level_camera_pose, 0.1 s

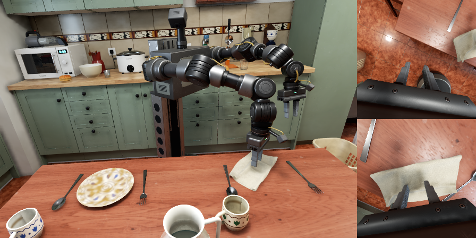R 286 493 666, 0 100 -1, -64 -1 -77, 40. L 505 391 865, 8 99 -14, -98 5 -21, 33. Camera 535, -2 41 91, 100 5 0
R572623416500600499436499423040 L626598466508599486402505479033

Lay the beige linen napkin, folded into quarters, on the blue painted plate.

R571629417500600499435499424040
